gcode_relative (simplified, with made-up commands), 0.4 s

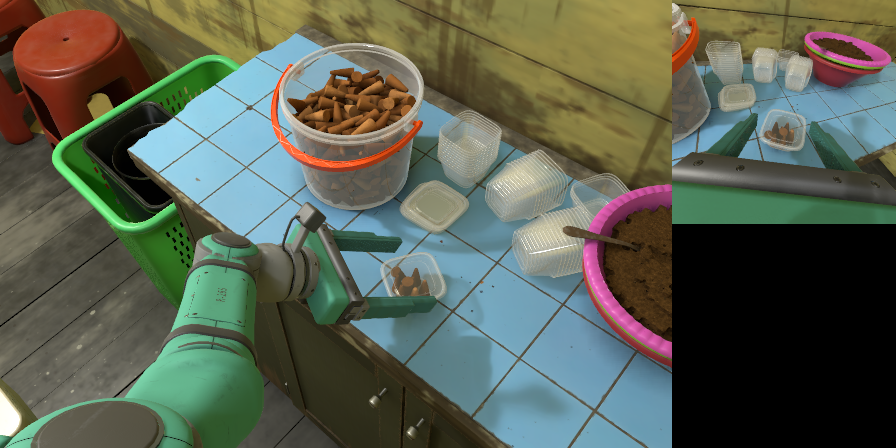R 244 738 58, 37 76 -53, 90 -43 1, 97. Camera 537 349 793, -46 42 -79, 73 68 -7

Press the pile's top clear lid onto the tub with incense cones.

G91 G1 X-5.3 Y-11.9 Z24.2 A0.0 B0.0 C0.0 S99.8
